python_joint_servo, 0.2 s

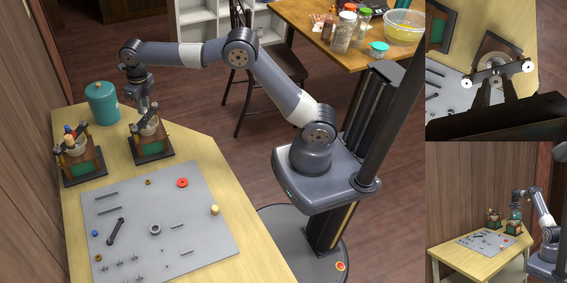R joints 30 52 42 0 86 12, 581 -305 204, 1 0 -100, -68 -74 0, 24. Torso joints 590. Base. Camera 645 656 977, -22 -67 -71, -95 33 -1
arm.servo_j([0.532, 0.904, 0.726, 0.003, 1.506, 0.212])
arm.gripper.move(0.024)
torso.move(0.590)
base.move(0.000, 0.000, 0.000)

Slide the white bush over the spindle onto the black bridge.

arm.servo_j([0.535, 0.905, 0.734, 0.003, 1.499, 0.209])
arm.gripper.move(0.000)
